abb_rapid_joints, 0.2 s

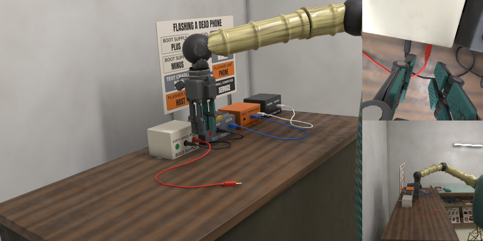R joints 112 39 71 101 -74 -83 57, 755 -145 85, -1 -1 -100, 0 -100 1, 32. Torso joints 623. Base. Camera -106 685 400, 74 -63 -24, -67 -74 -8
MoveAbsJ [111.7,39.4,70.9,100.5,-74.5,-82.9,57.4], vmax, fine, tool0;
g_MoveTo 32.0;
Set_torso [622.7];
Set_base [0.0,0.0,0.0];

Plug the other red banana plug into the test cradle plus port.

MoveAbsJ [113.7,39.4,69.9,103.2,-73.1,-82.2,71.7], vmax, fine, tool0;
Set_base [0.1,0.0,0.0];
